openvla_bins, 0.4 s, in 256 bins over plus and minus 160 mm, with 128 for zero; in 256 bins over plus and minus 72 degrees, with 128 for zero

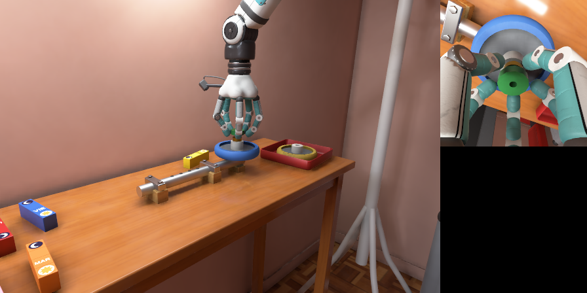R 48 -43 821, -1 96 29, 95 -8 29, 43, tips 0 -30 147, 28 -9 146, 17 24 147, -17 24 147, -29 -9 147. Camera 311, 1 -96 -29

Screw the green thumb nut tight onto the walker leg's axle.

128 128 128 129 51 104 70 128 128 128 128 128 128 128 128 128 128 128 128 128 128 128
